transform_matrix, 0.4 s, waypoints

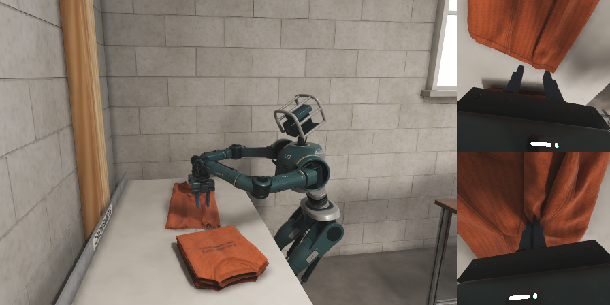R 585 -214 822, 0 1 -100, -100 -8 0, 3. L 580 184 916, 1 0 -100, -99 -12 0, 40. Base. Camera 670 1663 1527, -14 -96 -23, -99 14 0
right matrix: 0.076 -0.997 0.002 0.585 -0.997 -0.076 0.008 -0.214 -0.008 -0.003 -1.000 0.822; gripper: 0.003
left matrix: 0.121 -0.993 0.005 0.580 -0.993 -0.121 -0.001 0.184 0.002 -0.005 -1.000 0.916; gripper: 0.040
base: 0.000 0.000 0.000

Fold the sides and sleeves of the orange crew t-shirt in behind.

right matrix: 0.075 -0.997 0.003 0.597 -0.997 -0.075 0.008 -0.218 -0.008 -0.004 -1.000 0.840; gripper: 0.000
